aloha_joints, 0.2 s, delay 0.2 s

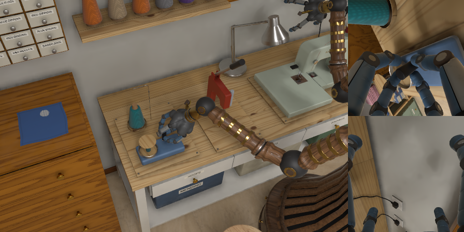R joints 28 4 28 139 3 -90 36, 424 -703 329, 50 -61 -61, -21 -77 60, 195, tips 0 -110 179, 109 0 179, 0 109 179, -109 0 179. L joints 9 23 -22 85 -8 -70 71, 870 202 109, 63 13 -77, -39 -81 -45, 30, tips 0 26 179, 25 0 179, 0 -24 178, -24 1 179. Torso joints 448. Camera 456 1103 1358, 25 -61 -75, -93 -37 0
[0.154, 0.406, -0.379, 1.483, -0.144, -1.225, 1.245, 0.15, 0.000, 0.026, 0.179, 0.025, 0.000, 0.179, 0.000, -0.024, 0.178, -0.024, 0.001, 0.179, 0.486, 0.064, 0.494, 2.433, 0.057, -1.578, 0.635, 1.00, 0.000, -0.110, 0.179, 0.109, 0.000, 0.179, 0.000, 0.109, 0.179, -0.109, 0.000, 0.179, 0.448]

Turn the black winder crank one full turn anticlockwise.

[0.214, 0.312, -0.358, 1.612, -0.133, -1.248, 1.160, 0.15, 0.000, 0.025, 0.179, 0.025, 0.000, 0.179, 0.000, -0.024, 0.178, -0.025, 0.000, 0.179, 0.486, 0.064, 0.495, 2.433, 0.057, -1.578, 0.634, 1.00, 0.000, -0.110, 0.179, 0.109, 0.000, 0.179, 0.000, 0.109, 0.179, -0.109, 0.000, 0.179, 0.448]
